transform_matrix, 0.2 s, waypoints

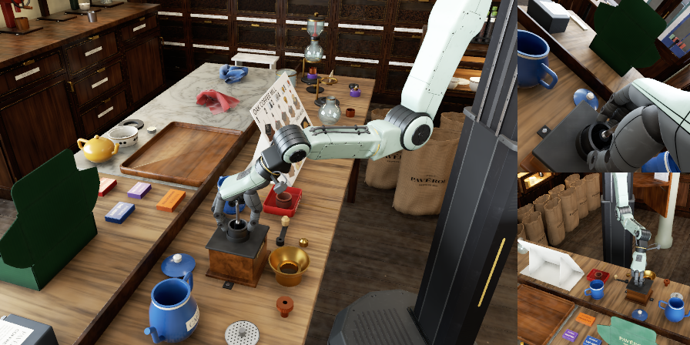R 638 121 137, 1 0 -100, 96 -29 1, 43, tips 19 25 148, 31 87 150, 8 87 150, -13 52 67. Base. Camera 697 994 817, -11 -85 -52, -99 13 0
matrix: 0.286 0.958 0.007 0.638 0.958 -0.286 -0.004 0.121 -0.001 0.008 -1.000 0.137; gripper: 0.043; thumb: 0.019 0.025 0.148; index: 0.031 0.087 0.150; middle: 0.008 0.087 0.150; ring: -0.013 0.052 0.067
base: 0.000 0.000 0.000

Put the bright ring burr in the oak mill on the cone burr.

matrix: 0.286 0.958 0.009 0.638 0.958 -0.286 -0.003 0.121 -0.001 0.009 -1.000 0.134; gripper: 0.028; thumb: 0.021 0.039 0.146; index: 0.030 0.080 0.149; middle: 0.008 0.079 0.148
